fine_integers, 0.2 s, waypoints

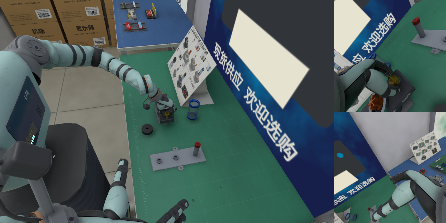R 363 -303 528, 44 75 -48, 71 -63 -33, 81, tips 13 -10 103, 18 89 104, 3 90 105. L 508 208 84, -1 0 -100, -100 9 1, 30, tips 13 -18 104, 20 -61 105, 6 -61 105. Base. Camera 352 -412 801, 17 65 -74, 98 -22 3
36257,-30335,52843,-21311,-7192,-10051,8060,1260,-1035,10330,1783,8897,10428,338,8962,10529,50752,20751,8414,21132,-23100,-162,2984,1273,-1832,10434,1970,-6076,10548,552,-6076,10530,0,0,0

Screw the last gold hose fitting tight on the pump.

36258,-30346,52834,-21313,-7185,-10041,8060,1258,-1031,10331,1785,8896,10429,337,8961,10529,50782,20654,8570,25910,-17839,-95,3038,1261,-1819,10434,1991,-6104,10473,557,-6113,10541,-5,5,1
